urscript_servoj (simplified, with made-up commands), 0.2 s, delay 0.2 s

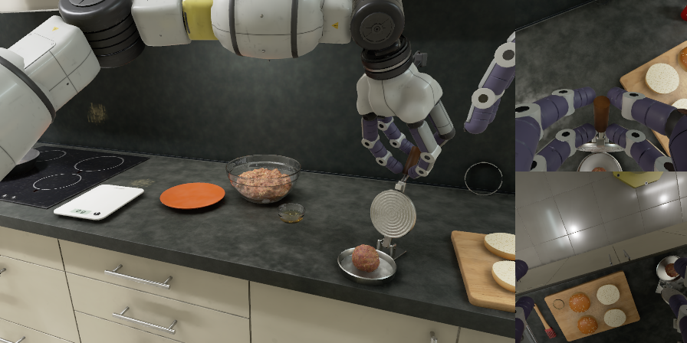R joints 140 15 -126 61 -40 100 113, 749 -215 379, 0 0 -100, -20 98 0, 202, tips 29 -117 235, 29 116 235, -29 116 235, -29 -116 235. L joints 124 14 -114 73 -81 69 -33, 940 96 221, 53 0 -85, 0 -100 0, 15, tips 30 20 235, 29 -20 235, -29 -20 235, -29 20 235. Torso joints 516. Camera 167 -294 487, 61 72 -34, 76 -65 -2
right: servoj([2.4513, 0.2572, -2.1960, 1.0588, -0.6985, 1.7470, 1.9708])
right: rq_move(0)
right: set_thumb([0.029, -0.117, 0.235])
right: set_index([0.029, 0.116, 0.235])
right: set_middle([-0.029, 0.116, 0.235])
right: set_ring([-0.029, -0.116, 0.235])
left: servoj([2.1727, 0.2452, -1.9826, 1.2805, -1.4114, 1.1982, -0.5695])
left: rq_move(236)
left: set_thumb([0.030, 0.020, 0.235])
left: set_index([0.029, -0.020, 0.235])
left: set_middle([-0.029, -0.020, 0.235])
left: set_ring([-0.029, 0.020, 0.235])
set_torso([0.516])

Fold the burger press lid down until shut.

right: servoj([2.4511, 0.2569, -2.1960, 1.0575, -0.6985, 1.7479, 1.9702])
left: servoj([2.2411, 0.2871, -2.0180, 1.4485, -1.4772, 1.1481, -0.4358])
left: rq_move(234)
left: set_thumb([0.030, 0.021, 0.235])
left: set_index([0.029, -0.021, 0.234])
left: set_middle([-0.029, -0.020, 0.234])
